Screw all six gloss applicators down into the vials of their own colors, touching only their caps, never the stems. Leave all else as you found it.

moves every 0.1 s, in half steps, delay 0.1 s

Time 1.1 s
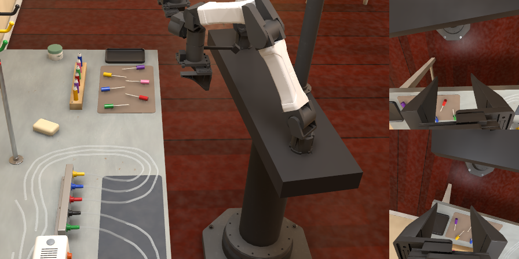C538 R511750722499600499523499403075 L527762645498600499521499402075

hold
R485496495501502506500
R460490487505506519500
R425482462504508533500
R395472430503510549500
R374464400499510561500
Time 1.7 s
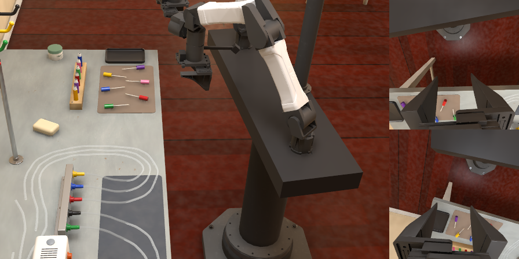C538 R508749720495600500523501403075 L527762645498600499521499402075

R365458380492510568500
R372456363484510568500
R384452351478508565500
R407454351473508558500
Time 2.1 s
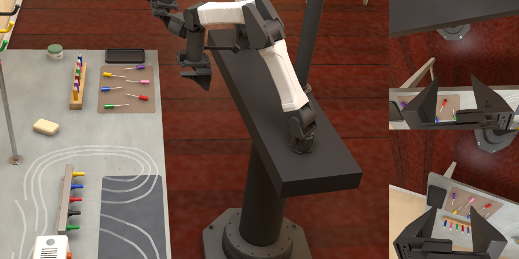C538 R492744704468595498523506403075 L527762645498600499521499402075

R428460357473506550500
R452470384475504538500
R468480417481504527500
R478488451
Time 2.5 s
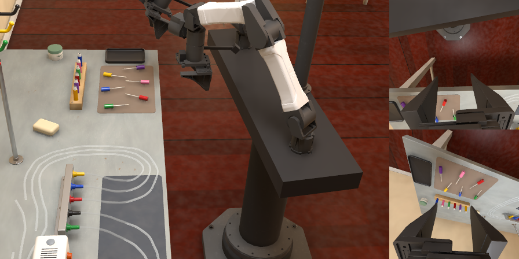C538 R483739683447584488524501403075 L527762645498600499521499402075

R486494475494504511500
hold
hold
R492500499502500502460 L498500498
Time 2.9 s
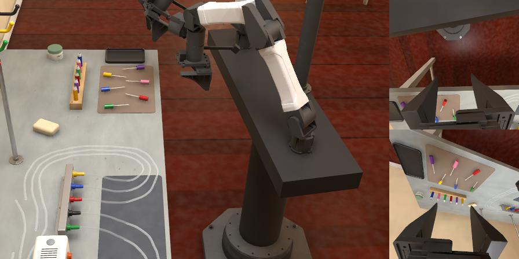C538 R481737677442580484524498403075 L527762645498600499521499402075

R490502500509490504460 L490494486502502502500
R486508499521476506460 L477488469505506505500
R484518499539454509479 L460478438507506507500
R482530501553436510500 L445468409508506510500
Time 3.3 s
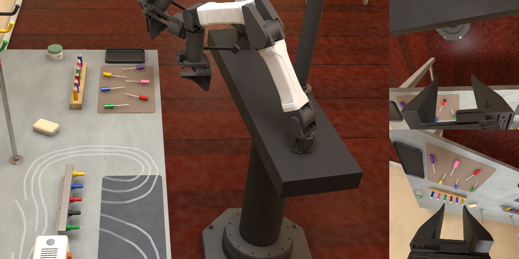C538 R480738677442580484526500403035 L527762644498600499522499402075

R478542500563424509500 L438466381508506512500
R474546497570416508500 L440464361508506512500
R472548495570412508500 L446464350506506513500
R473546491570410508500 L453460345506506513500
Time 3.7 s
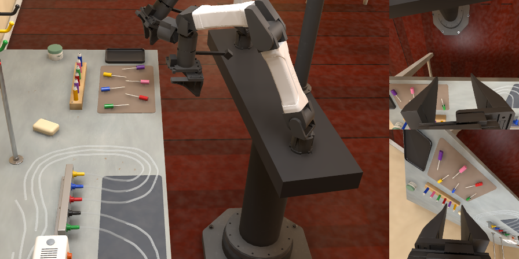C538 R479744676446583487553522418032 L518757627494600501524503403075

R474544487570408506500 L461460341503506515500
R473542483570408506500 L472460339501506514500
R473542479568408504500 L486462339499504514500
R472538475566408504500 L498464341498506514500
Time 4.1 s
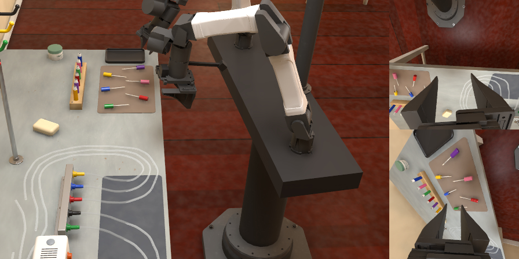C538 R477752673450586492580542457032 L511751603488599503527506404075

R473538469564406503500 L512468340495506515500
R474538465565406501500 L525470338493504515500
R477540459565404501500 L539472338491504515500
R478540455563406501500 L550474344489504514500
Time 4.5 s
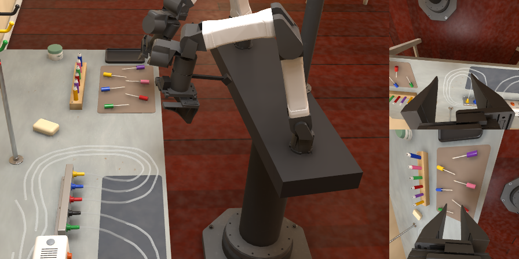C538 R475760669453588498588547507032 L512746578482598501530506405075

R482544452563404499500 L561476350487504514500
R485546449563406499500 L566478359488502512500
R491548448562406497500 L557482388490500510500
R495550450560410496500 L543488420493500507500
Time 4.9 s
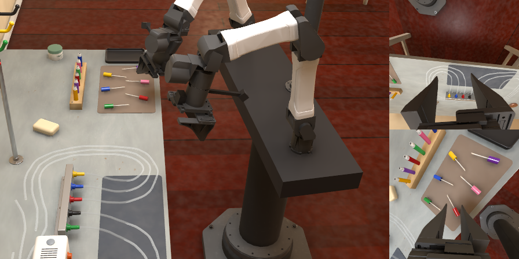C538 R474768663456590504576535555032 L521742554476597495534503406075

R498546455552418495500 L524492456
R499542459543430496500
R500532467533448498500
R498522477522464500500
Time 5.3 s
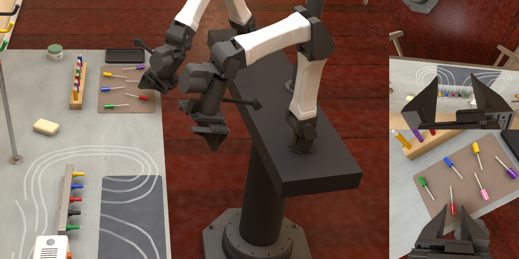C538 R475776656457590509549514586032 L527741544475596491536501407075

R497512485
hold
R495502495
hold
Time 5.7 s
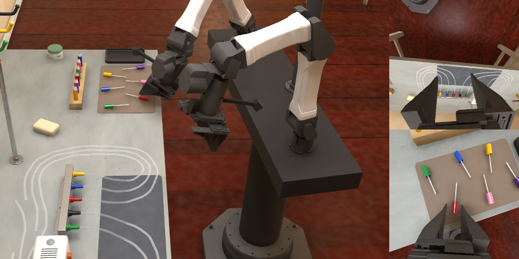C538 R476779654457590511536506593032 L527741544474596492535501406075

hold
R494508497
R495516495500498502500
R496530497
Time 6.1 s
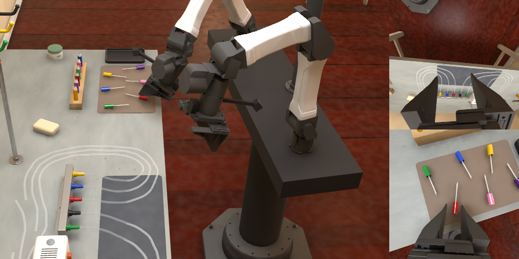C538 R476779653457589511535506593032 L527741544474596492535501406075

R500538498502498502500
R504540501
R504532501502496502500
R502518500502498502500
